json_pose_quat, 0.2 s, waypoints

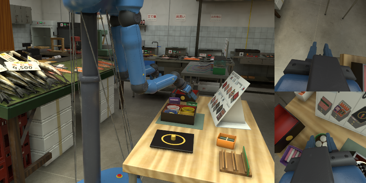R 577 42 908, 72 20 -67, 26 -96 0, 40. L 472 535 900, 36 62 -69, 87 -50 0, 27. Base. Camera -138 -1411 1345, 21 94 -25, 98 -21 2
{"right": {"position": [0.577, 0.042, 0.908], "rotation": [0.054, -0.906, -0.121, -0.402], "gripper": 0.040}, "left": {"position": [0.472, 0.535, 0.900], "rotation": [0.195, -0.796, -0.462, -0.338], "gripper": 0.027}, "base": [0.000, 0.000, 0.000]}

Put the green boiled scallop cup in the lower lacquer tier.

{"right": {"position": [0.578, 0.042, 0.899], "rotation": [0.054, -0.906, -0.121, -0.401]}}
